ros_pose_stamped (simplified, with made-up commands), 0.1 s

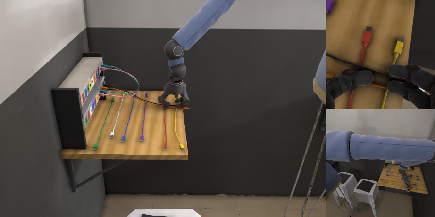R 543 -757 864, 5 -44 -90, -99 -15 2, 24, tips 0 -23 159, 15 22 160, -15 23 160. Base. Camera 593 595 1557, 0 -88 -47, -100 -1 1
pose: {position: {x: 0.5426, y: -0.7575, z: 0.8644}, orientation: {x: 0.740, y: -0.633, z: 0.165, w: 0.155}}
gripper: {position: 0.0236}
thumb: {thumb_x: 0.0000, thumb_y: -0.0234, thumb_z: 0.1591}
index: {index_x: 0.0152, index_y: 0.0223, index_z: 0.1600}
middle: {middle_x: -0.0152, middle_y: 0.0230, middle_z: 0.1602}
base: {forward: 0.0000, left: 0.0000, turn_left: 0.000}

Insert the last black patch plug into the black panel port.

pose: {position: {x: 0.5396, y: -0.7650, z: 0.8638}, orientation: {x: 0.741, y: -0.632, z: 0.166, w: 0.155}}
gripper: {position: 0.0235}
thumb: {thumb_x: 0.0000, thumb_y: -0.0243, thumb_z: 0.1591}
index: {index_x: 0.0152, index_y: 0.0222, index_z: 0.1600}
middle: {middle_x: -0.0152, middle_y: 0.0219, middle_z: 0.1604}
base: {forward: 0.0001, left: 0.0000, turn_left: 0.000}
